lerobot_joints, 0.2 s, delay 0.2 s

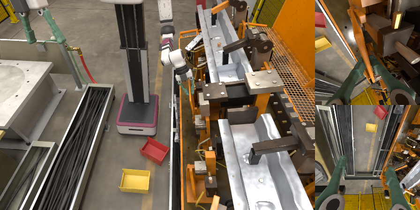R joints 90 21 31 -156 108 -163, 623 -129 1318, 20 10 -97, 14 98 13, 100. L joints 0 9 86 -18 -63 5, 415 398 907, 40 41 -82, -6 90 43, 7. Torso joints 938. Camera 1132 262 1620, -65 -4 -76, -7 100 1
{"right_j1.pos": 89.6, "right_j2.pos": 20.7, "right_j3.pos": 30.8, "right_j4.pos": -155.9, "right_j5.pos": 107.8, "right_j6.pos": -163.0, "right_grip.pos": 100, "left_j1.pos": 0.2, "left_j2.pos": 9.2, "left_j3.pos": 86.4, "left_j4.pos": -17.8, "left_j5.pos": -63.2, "left_j6.pos": 4.8, "left_grip.pos": 7, "t1.pos": 938.1}

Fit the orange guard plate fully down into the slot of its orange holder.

{"right_j1.pos": 89.4, "right_j2.pos": 20.8, "right_j3.pos": 31.3, "right_j4.pos": -155.7, "right_j5.pos": 108.2, "right_j6.pos": -163.0, "right_grip.pos": 100, "left_j1.pos": 0.0, "left_j2.pos": 9.1, "left_j3.pos": 88.0, "left_j4.pos": -17.6, "left_j5.pos": -64.7, "left_j6.pos": 4.4, "left_grip.pos": 0, "t1.pos": 937.7}
